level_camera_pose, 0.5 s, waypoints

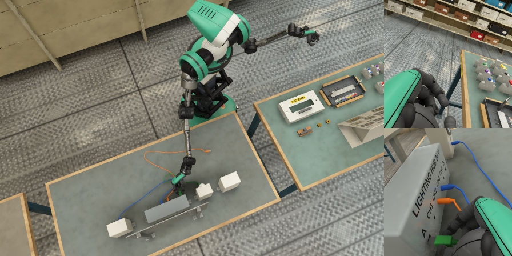R -91 1904 308, 21 63 -75, -97 7 -21, 2, tips 16 36 124, 15 61 126, 7 45 63, -10 43 56, -22 42 51. L 850 1694 1294, 58 57 -57, -71 2 -71, 6, tips 18 -32 106, 18 -62 108, 6 -43 74, -10 -40 66, -22 -39 60. Base. Camera 1948, -1 93 37, 100 1 0
R477976327521563425403507479002t500500500i500500500m500500500r500500500l500500500 L713924574558557443429502429006t500500500i500500500m500500500r500500500l500500500 B500500500

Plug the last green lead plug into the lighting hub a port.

R478976326521563425402507479000t504512496i502485495 L713923573558557443429502429006m500500499l501500500
